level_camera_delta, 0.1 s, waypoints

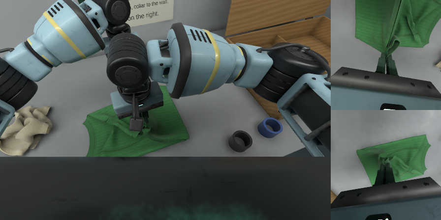R -64 386 216, 0 100 0, -94 0 -35, 3. L -136 388 428, -1 100 -1, -94 -1 -34, 5. Base. Head 0 57. Camera 580, 0 84 54, 100 0 0

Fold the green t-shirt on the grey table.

R522500508499499501499 L524501509500499500502 B494520501 E500499
